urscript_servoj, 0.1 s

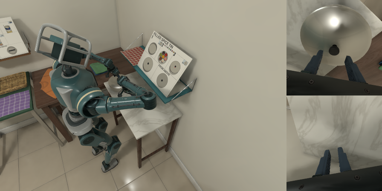R joints 98 39 -107 133 65 -89 78, 383 -155 175, 38 -18 -91, -24 93 -28, 19. L joints 65 53 -79 124 53 -88 83, 425 205 119, 32 7 -94, -23 97 -1, 54. Torso joints 427. Base. Camera -70 -823 1084, 42 53 -74, 79 -62 1
servoj([1.7152, 0.6881, -1.8682, 2.3208, 1.1359, -1.5596, 1.3623]) # right
rq_move(211) # right
servoj([1.1282, 0.9254, -1.3794, 2.1632, 0.9259, -1.5291, 1.4467]) # left
rq_move(129) # left
set_torso([0.427])
set_base([0.000, 0.000, 0.0000])

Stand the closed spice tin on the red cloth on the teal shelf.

servoj([1.7161, 0.6870, -1.8676, 2.3191, 1.1372, -1.5603, 1.3602]) # right
servoj([1.1230, 0.9213, -1.3822, 2.1562, 0.9190, -1.5241, 1.4457]) # left
rq_move(147) # left
set_base([0.000, 0.000, -0.0001])
